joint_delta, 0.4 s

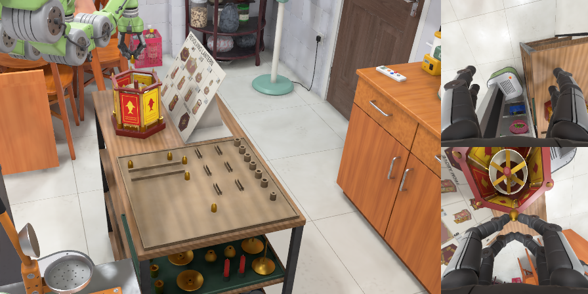R joints -42 46 27 34 129 136 19, 520 203 252, -1 -1 -100, -88 47 0, 10, tips 19 -14 146, 18 12 146, -18 5 145, -18 -6 145. L joints 43 -16 62 66 120 148 -130, 374 469 168, 0 0 -100, 89 -46 0, 126, tips 18 74 147, 18 -74 147, -18 -74 147, -18 74 147. Torso joints 843. Base. Camera -231 -1422 1028, 49 67 -56, 82 -56 4

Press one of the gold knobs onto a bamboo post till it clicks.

R491512465514527463548490t500512495i500481491m500483491r500516492 L500501500499500500500500 B500500500
